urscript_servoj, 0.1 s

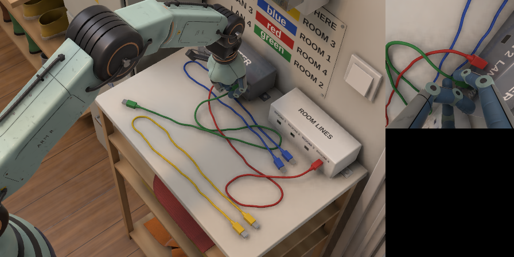R joints -20 51 68 -4 47 9, 612 222 40, 13 3 -99, 97 22 13, 18, tips 0 28 102, 11 9 147, -9 0 145. Torso joints 291. Base. Camera 156 -559 1149, 24 53 -82, 91 -42 0
servoj([-0.3459, 0.8856, 1.1918, -0.0771, 0.8228, 0.1634])
rq_move(222)
set_thumb([0.000, 0.028, 0.102])
set_index([0.011, 0.009, 0.147])
set_middle([-0.009, 0.000, 0.145])
set_torso([0.291])
set_base([0.000, 0.000, 0.0000])

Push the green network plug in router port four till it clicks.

servoj([-0.3455, 0.8861, 1.1875, -0.0777, 0.8238, 0.1638])
rq_move(224)
set_index([0.003, 0.013, 0.147])
set_middle([-0.007, -0.003, 0.143])
set_base([0.000, 0.000, 0.0001])
